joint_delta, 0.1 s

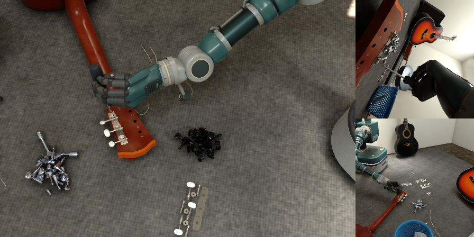R joints 9 59 -28 73 102 24 -112, 592 -568 151, 59 -78 -20, 81 57 13, 18, tips 4 28 123, 21 61 125, 4 63 126, -13 64 123, -28 60 109. Torso joints 9. Camera 823 -87 1004, -34 -33 -88, -80 60 8

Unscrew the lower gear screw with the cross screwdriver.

R528459508526775589199485t505523493i499490497m500493497r501495499l500500500
